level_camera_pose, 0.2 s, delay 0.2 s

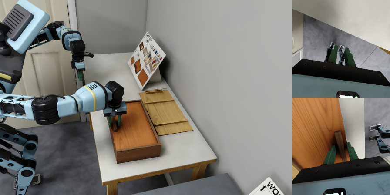R -103 830 925, 0 100 1, -96 0 -27, 36. L -354 784 1278, -1 100 0, 44 0 -90, 22. Base. Camera 920, 4 58 82, 100 -7 0
R474707481500600501404500473036 L411696569499600500544500410022 B500500500

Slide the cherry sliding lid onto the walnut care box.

R469693480500600501404500473036
